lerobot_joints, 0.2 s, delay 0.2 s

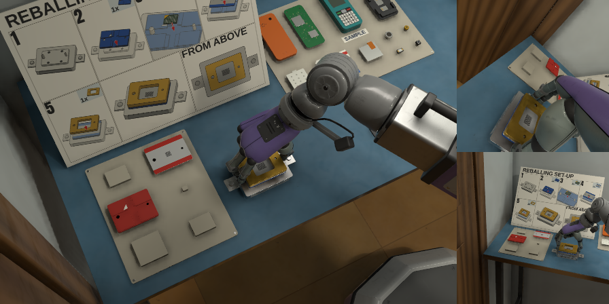R joints -17 93 68 31 -73 -62, 593 265 34, 1 -2 -100, 26 96 -2, 74, tips 16 1 122, 24 90 122, 6 90 124, -8 29 65, -18 31 57. Torso joints 530. Base. Camera 360 587 931, 29 -30 -91, -65 -76 4
{"j1.pos": -16.7, "j2.pos": 92.8, "j3.pos": 68.3, "j4.pos": 31.0, "j5.pos": -73.4, "j6.pos": -62.3, "grip.pos": 80, "thumb_x.pos": 15.5, "thumb_y.pos": 0.6, "thumb_z.pos": 122.4, "index_x.pos": 23.7, "index_y.pos": 90.1, "index_z.pos": 122.4, "middle_x.pos": 6.4, "middle_y.pos": 89.7, "middle_z.pos": 123.6, "ring_x.pos": -8.3, "ring_y.pos": 28.9, "ring_z.pos": 64.7, "little_x.pos": -17.6, "little_y.pos": 30.6, "little_z.pos": 57.0, "t1.pos": 530.1, "forward.pos": 0.0, "left.pos": 0.0, "turn_left.pos": 0.0}

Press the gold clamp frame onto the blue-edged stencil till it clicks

{"j1.pos": -16.6, "j2.pos": 95.7, "j3.pos": 70.2, "j4.pos": 30.7, "j5.pos": -75.9, "j6.pos": -60.9, "grip.pos": 92, "thumb_x.pos": 15.5, "thumb_y.pos": -6.0, "thumb_z.pos": 122.4, "index_x.pos": 23.7, "index_y.pos": 97.8, "index_z.pos": 121.4, "middle_x.pos": 6.4, "middle_y.pos": 97.3, "middle_z.pos": 123.3, "ring_x.pos": -8.0, "ring_y.pos": 29.3, "ring_z.pos": 67.9, "little_x.pos": -17.5, "little_y.pos": 30.6, "little_z.pos": 60.1, "t1.pos": 530.0, "forward.pos": 0.0, "left.pos": 0.0, "turn_left.pos": 0.0}
